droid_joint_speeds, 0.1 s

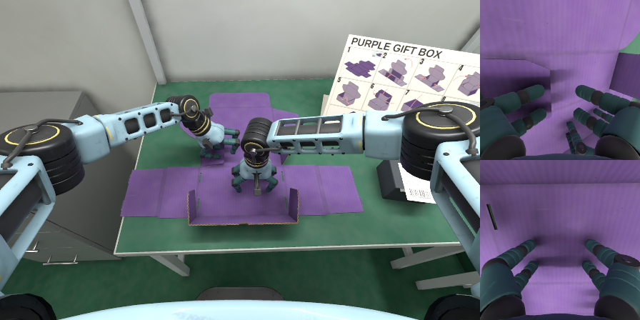R joints 76 17 -110 84 -102 65 161, 442 -40 15, 0 0 -100, -2 100 0, 70, tips 19 -43 129, 19 44 129, -19 43 129, -19 -43 129. L joints 68 20 -96 56 -73 51 -64, 552 40 24, 1 -48 -88, 2 -88 48, 37, tips 19 27 112, 19 -27 111, -19 -27 111, -19 27 111. Torso joints 755. Base. Head 0 57. Camera 122 0 642, 54 0 -84, 0 -100 0

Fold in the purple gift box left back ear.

[0.00, 0.00, 0.00, 0.00, 0.00, 0.00, 0.00, 0.34, 0.000, 0.000, 0.000, 0.000, 0.000, 0.000, 0.000, 0.000, 0.000, 0.000, 0.000, 0.000, 0.16, 0.12, -0.09, 0.24, -0.10, 0.07, 0.23, 0.68, 0.000, -0.017, -0.010, 0.000, 0.000, 0.000, 0.000, 0.000, 0.000, 0.000, -0.013, -0.010, 0.000, 0.000, 0.000, 0.00, 0.00, 0.00]
